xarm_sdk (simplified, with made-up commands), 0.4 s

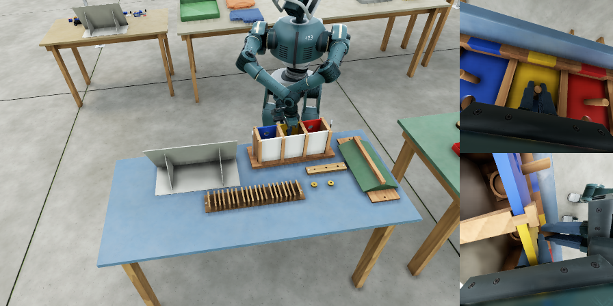R 481 19 109, -2 0 -100, -93 -37 2, 9. L 455 7 80, 70 29 -65, -38 93 0, 12. Base. Camera 1774 73 1203, -69 -20 -69, -23 97 -5
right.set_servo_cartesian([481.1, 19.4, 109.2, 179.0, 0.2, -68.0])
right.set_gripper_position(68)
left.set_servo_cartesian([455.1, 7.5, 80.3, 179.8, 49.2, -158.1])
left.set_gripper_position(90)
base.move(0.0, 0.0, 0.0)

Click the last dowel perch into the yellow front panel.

right.set_servo_cartesian([475.6, 18.6, 107.9, 178.0, 0.0, -68.0])
right.set_gripper_position(0)
left.set_servo_cartesian([460.2, 9.8, 78.9, 179.9, 50.0, -157.6])
left.set_gripper_position(0)
base.move(0.1, -0.2, 0.0)
